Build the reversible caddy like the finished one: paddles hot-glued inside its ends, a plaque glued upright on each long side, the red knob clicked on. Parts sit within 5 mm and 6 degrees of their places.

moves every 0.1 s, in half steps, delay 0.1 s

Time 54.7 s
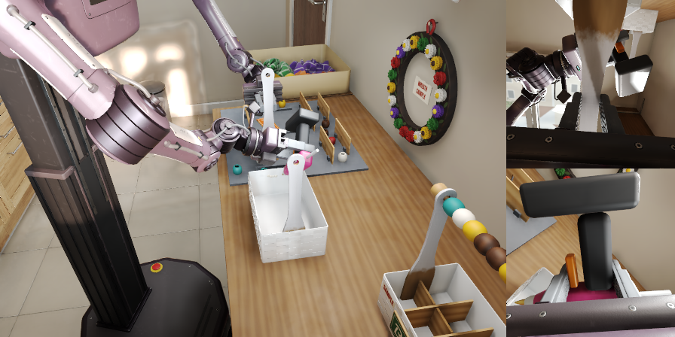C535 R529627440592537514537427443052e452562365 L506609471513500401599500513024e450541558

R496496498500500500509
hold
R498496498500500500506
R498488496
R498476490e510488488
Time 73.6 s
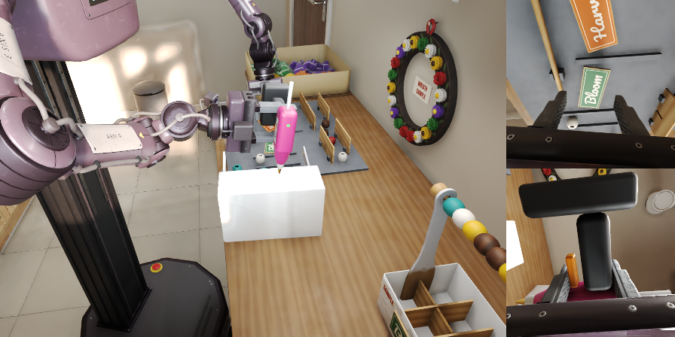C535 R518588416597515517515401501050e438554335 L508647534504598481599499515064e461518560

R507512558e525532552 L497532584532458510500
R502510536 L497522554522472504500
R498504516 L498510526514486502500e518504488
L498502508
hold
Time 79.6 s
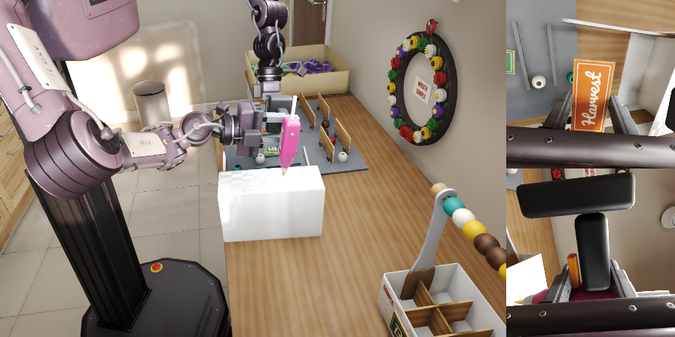C535 R520602426597515517515401501046e440563347 L507625469498594465505466406049e480515547

R490498498
R486498498500500500504
R484498498
R484498498
R484498498
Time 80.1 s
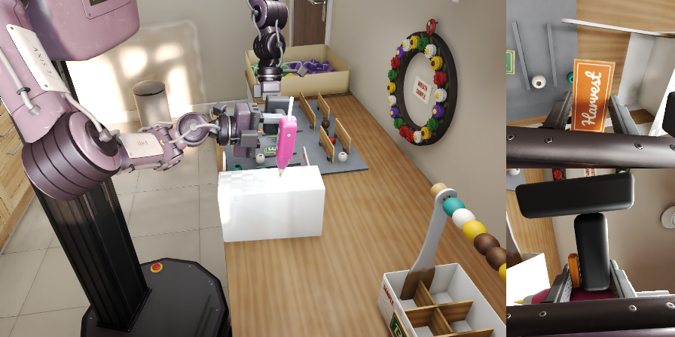C535 R517602426597516517516401501045e438563347 L507625469498594465505466406049e480515547

R486496498
R486496498
R484498498
R484498498e486506496
R484498498e482508496
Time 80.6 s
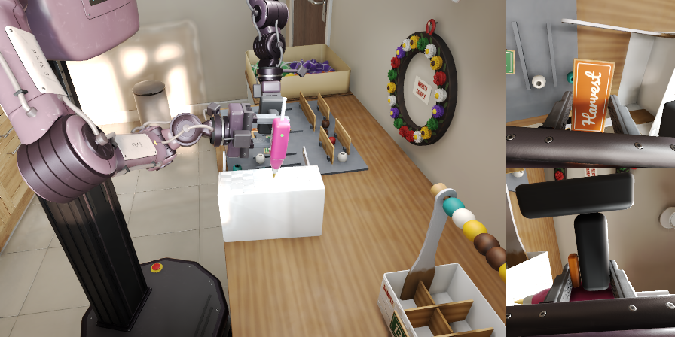C535 R513602426597516517516401501045e436564346 L507625469498594465505466406049e480515547

R484498498e488506496
R486496498
R486496498
R488498498e486504498
hold
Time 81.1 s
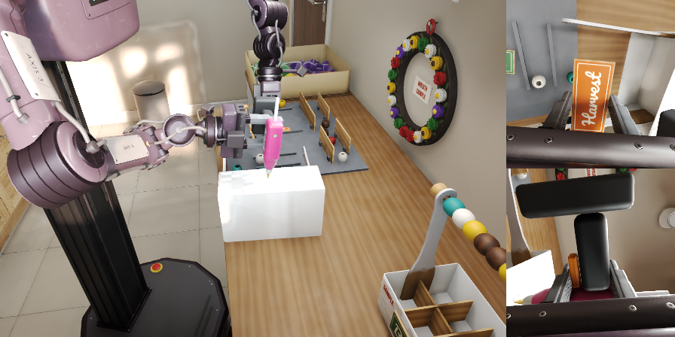C535 R510602426597516517516401501045e433566346 L507625469498594465505466406049e480515547

hold
hold
hold
R492496498502500498509
R488496498e484506496
R484498498500500500500e478508496
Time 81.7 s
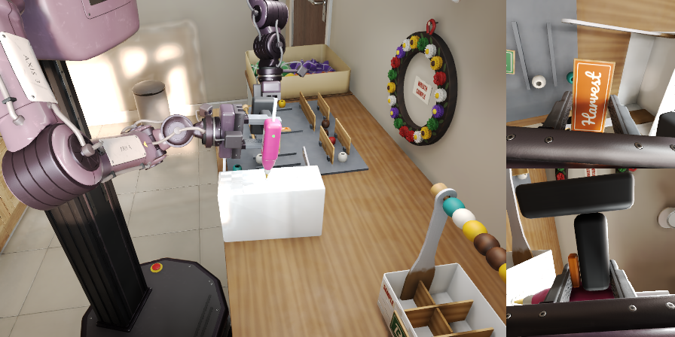C535 R509602426597515517515401501045e431567345 L507625469498594465505466406049e480515547

R484498498e482506496
R484496498
R484498498502500500509
R486498498
R488498498500500498509e486504496
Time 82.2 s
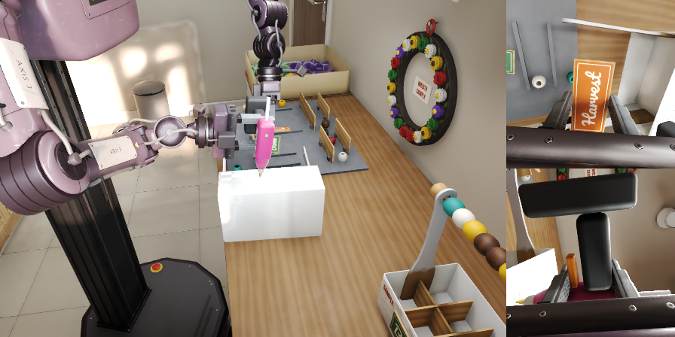C535 R506602425597515517515401501049e427568345 L507625469498594465505466406049e480515547

Re486504498
R494498498500500500509
hold
R498498498502500500509
hold
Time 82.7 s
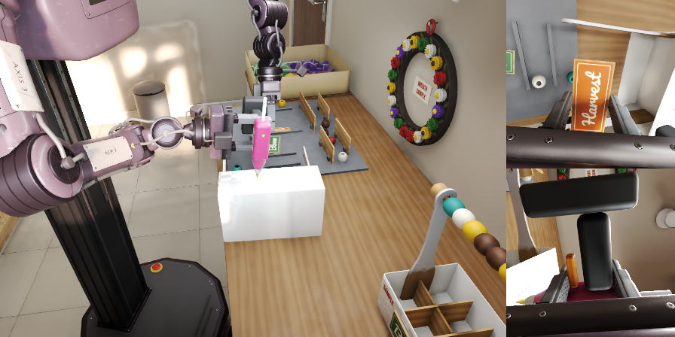C535 R505602425597515517515401501051e425569345 L507625469498594465505466406049e480515547

R498496498500500500509
hold
hold
R496488498502500500506
R498476496
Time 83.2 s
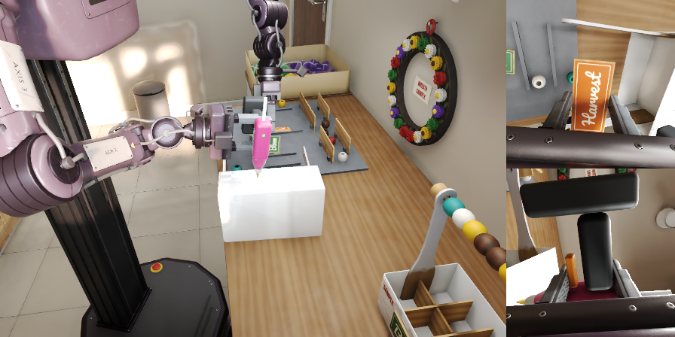C535 R505601425597515517516401501052e425568344 L507625469498594465505466406049e480515547

R508466480 L498498496
R517462460 L498498492
R529464434 L496494476504500500500
R535470412 L495490456506500500500
R533476400e489430428 L495486434508500498500
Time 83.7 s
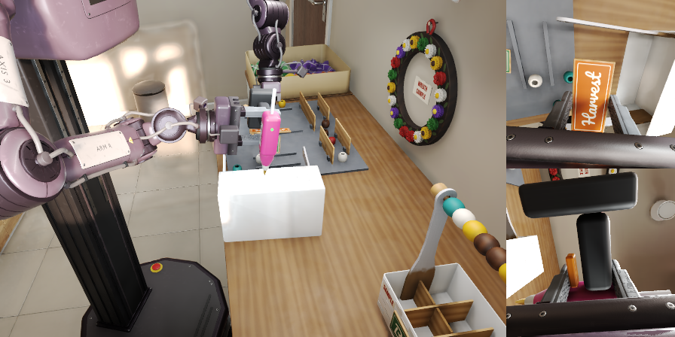C535 R511593411597515517516401501050e424558332 L506624464498595468505468406049e484516543

R525482396502500500500e481428434 L495484416510500498500
R511486394e465430440 L493484408514500500500
R497488394e455432449 L493486408516500500500
R485494394 L493494410520500498500
R477500394500500498500 L495498410524500498500
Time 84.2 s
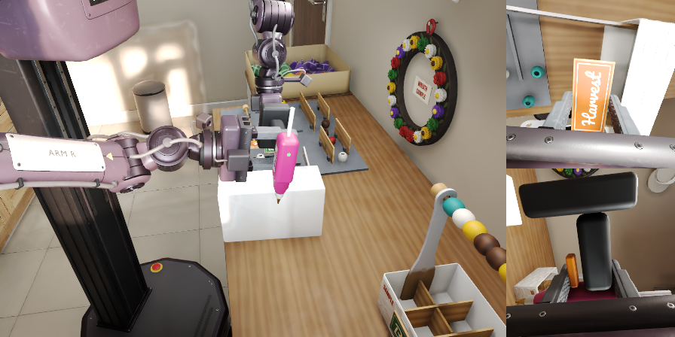C535 R513590379597515517516401500050e413539316 L505621437499599484505484401049e498517517

R471506396 L493502414524500498500e530502354
R469512402 L493506420522500498500e512506362
R471512424498500500500 L495510436516500500500e499514392
R477508448 L495512452510502500500e493514420
R488504476 L498512472e493512452
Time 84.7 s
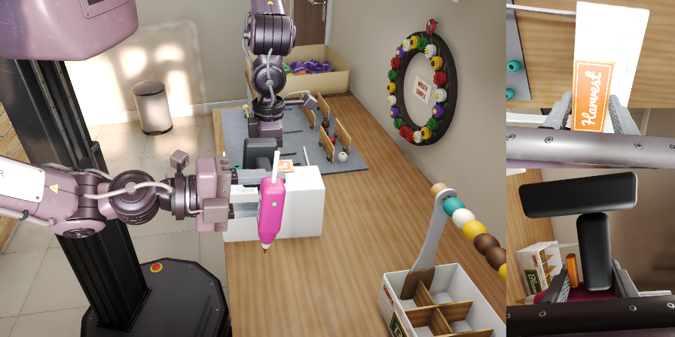C535 R506593357597515518515401500050e402528311 L504624419499600500505500400049e501520485

R496498494 L498506486e496506476
R498498502
L498500500
hold
hold
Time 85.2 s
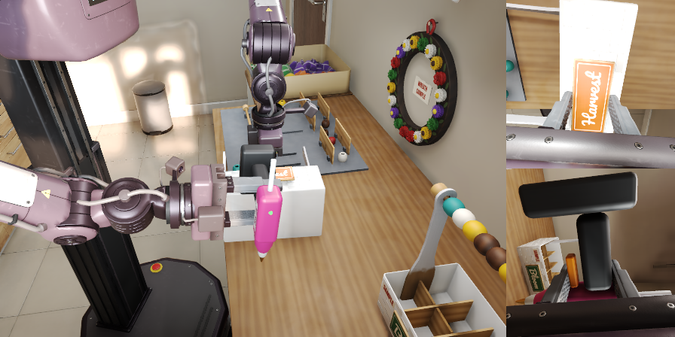C535 R506593356597515517515401501050e401527311 L504625416499600500504500400049e501520482

hold
hold
R498496506 L498498506
R498496508 L500498508
R498496508
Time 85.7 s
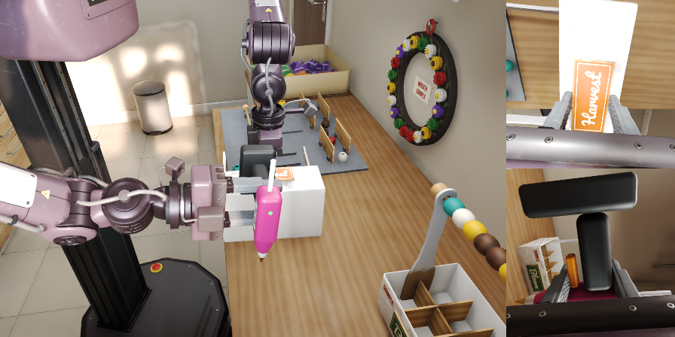C535 R506593357597515517515401501050e401527311 L504625417500600500504500400049e501520482

hold
hold
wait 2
L498500502
L498504502
L498506502500498500500
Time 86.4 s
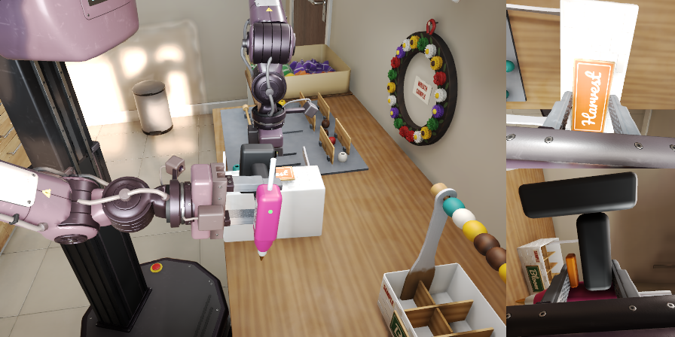C535 R506593357597515517515401501050e402527311 L504625417499600500504500400049e501521482

L498504502
L498504502
L498506504
L498506504
L498504504
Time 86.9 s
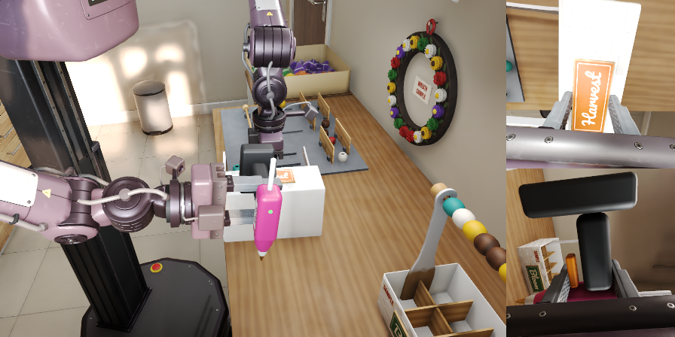C535 R506593357597515517515401501050e402527311 L505627417499600500505500400049e501522482

L496504502
L498502502
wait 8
L498502502500500500513
hold
hold
hold
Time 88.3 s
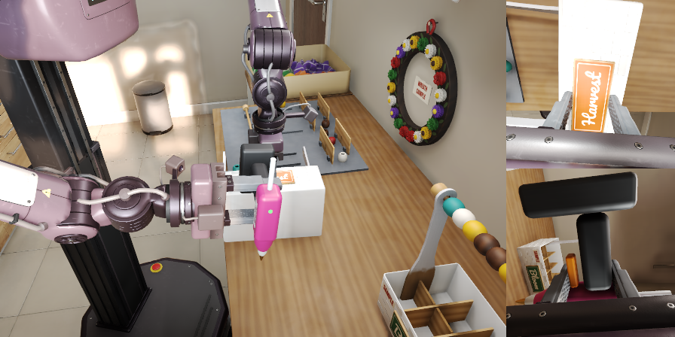C535 R506593357597515517515401501050e402527311 L505627417499600500505500400049e500522482

hold
L498500504
L498496504
L498488504
L498474508494500502500
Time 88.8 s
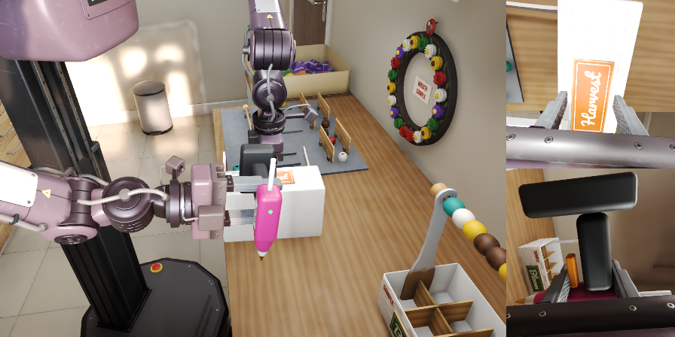C535 R506593357597515517515401501050e402527311 L504627417499600500505500400062e501522482

L498462518486502504500
L500462530474502508468
R498496504 L503472540458502515500
L499492542444500519500
L496512536434498519500
